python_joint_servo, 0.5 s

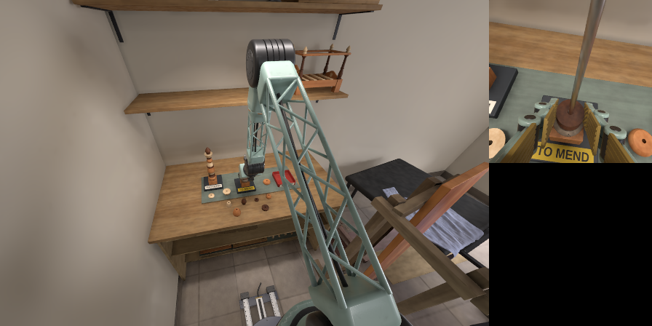R joints 0 56 118 0 -34 0, 903 -3 128, 64 -1 -77, -1 -100 0, 44. Torso joints 333. Base. Camera 64 191 934, 76 -17 -63, -22 -98 0
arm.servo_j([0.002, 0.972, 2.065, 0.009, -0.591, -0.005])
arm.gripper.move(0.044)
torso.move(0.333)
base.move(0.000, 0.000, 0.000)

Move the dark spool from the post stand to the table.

arm.servo_j([0.002, 0.840, 2.088, 0.010, -0.479, -0.007])
arm.gripper.move(0.034)
